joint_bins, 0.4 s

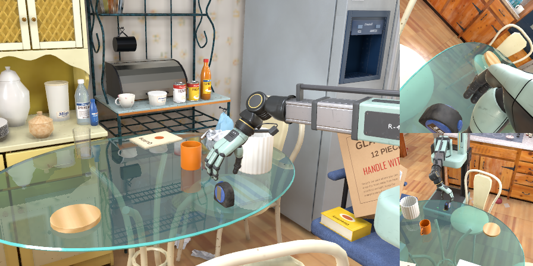R joints -16 86 92 66 36 -70 -87, 600 268 103, 17 0 -99, -3 100 0, 62, tips 15 8 125, 21 85 126, 4 85 125, -12 86 122. Torso joints 549. Camera -319 911 592, 82 -49 -31, -51 -86 1

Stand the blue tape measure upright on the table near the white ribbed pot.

128 112 129 130 133 141 116 136 128 132 128 128 124 128 128 123 128 128 123 128 128
